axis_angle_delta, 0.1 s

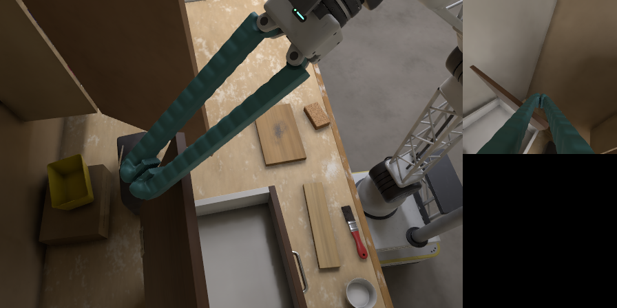R 835 230 736, 77 30 -55, 49 -85 22, 0. Camera 718 426 1154, -1 -45 -89, -99 12 -4

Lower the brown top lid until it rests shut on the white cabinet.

position: -4.9 -0.4 -2.2; rotation: -0.28 0.81 0.51 2.9
